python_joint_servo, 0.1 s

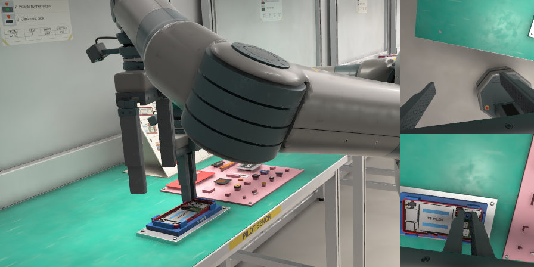R joints 88 29 -86 98 89 -94 89, 617 -115 47, 0 0 -100, -34 -94 0, 12. L joints 111 55 -85 108 -71 107 -123, 529 321 246, 0 0 -100, 0 -100 0, 128. Torso joints 588. Camera 233 1052 476, 27 -94 -22, -96 -26 -7
right.servo_j([1.538, 0.502, -1.493, 1.703, 1.550, -1.635, 1.548])
right.gripper.move(0.012)
left.servo_j([1.937, 0.956, -1.479, 1.891, -1.238, 1.868, -2.147])
left.gripper.move(0.128)
torso.move(0.588)

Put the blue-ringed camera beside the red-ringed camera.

right.servo_j([1.527, 0.502, -1.498, 1.704, 1.539, -1.627, 1.548])
right.gripper.move(0.009)
